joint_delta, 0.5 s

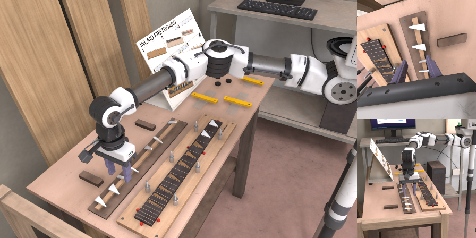R joints -19 99 -102 60 -76 85 -18, 675 491 74, -1 -1 -100, 100 9 -1, 48. Torso joints 618. Base. Camera 175 887 753, 46 -64 -62, -82 -57 -2

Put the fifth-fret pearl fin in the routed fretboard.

R454466486425483482473500 B500500500
